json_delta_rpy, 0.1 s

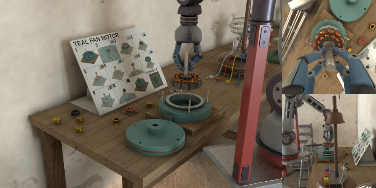R 673 172 191, 1 0 -100, 32 95 1, 9, tips 18 -12 145, 18 13 146, -18 4 145, -18 -5 145. Base. Camera -348 608 530, 90 -23 -38, -26 -97 0

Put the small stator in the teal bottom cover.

{"arm": {"grip": 0.00}}
